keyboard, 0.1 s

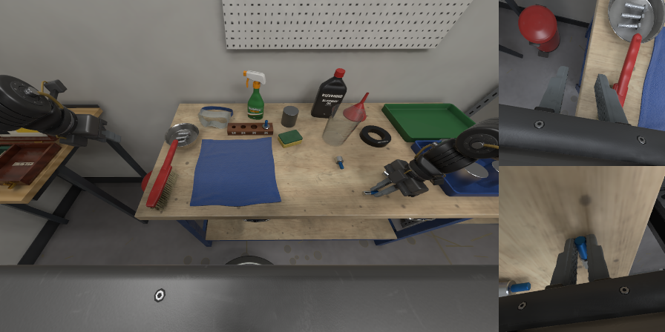R 460 541 273, -35 94 -3, 9 0 -100, 13. L -420 357 357, 0 88 48, 100 0 -1, 34. Base. Head 0 54. Camera 1460, 0 81 58, 100 0 0

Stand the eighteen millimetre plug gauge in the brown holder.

R> a20 r10 w8 i2 q3 l2 x13
